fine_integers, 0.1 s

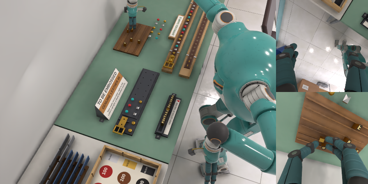R 537 -517 60, 2 3 -100, 0 100 3, 17, tips 0 -17 146, 12 17 146, -12 17 147. L 330 480 234, 0 0 -100, 0 -100 0, 126, tips 0 75 145, 12 -74 147, -12 -74 147. Base. Camera 634 978 1394, -5 -60 -80, -100 9 0
53724,-51671,5981,37,31213,540,1730,0,-1742,14550,1152,1664,14642,-1152,1732,14710,33032,47963,23432,-31414,-22,-8,12610,0,7514,14544,1152,-7408,14653,-1151,-7408,14654,0,0,0

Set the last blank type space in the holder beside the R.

53639,-51681,5828,113,31213,535,1688,0,-1753,14548,1152,1673,14664,-1151,1731,14705,33030,47960,23438,-31413,-21,-9,12610,0,7515,14544,1152,-7408,14653,-1151,-7408,14653,-5,-7,1
